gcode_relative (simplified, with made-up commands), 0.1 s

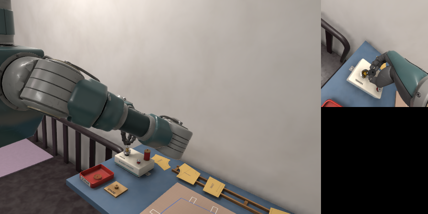R 548 -57 1007, 0 -1 -100, 99 -14 0, 18, tips 15 29 124, 25 60 126, 6 62 125, -10 41 57, -22 41 51. Base. Camera -248 -533 1471, 88 37 -29, 41 -90 11

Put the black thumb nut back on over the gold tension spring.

G91 G1 X0.0 Y0.0 Z0.0 A0.0 B0.0 C0.0 S3.0
